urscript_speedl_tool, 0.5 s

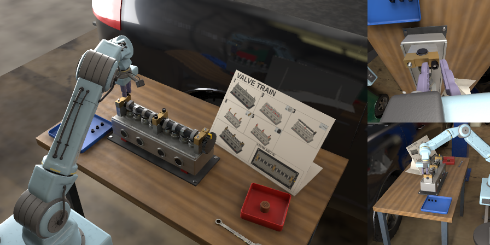R -231 840 1183, 1 100 0, 44 0 90, 21. Base. Camera 1030, 0 64 77, 100 0 0

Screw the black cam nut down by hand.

speedl(in_tool([-0.007, 0.010, -0.002, 0.01, -0.01, -1.12]), a=5)
rq_move(180)
set_base([0.000, 0.000, 0.000])
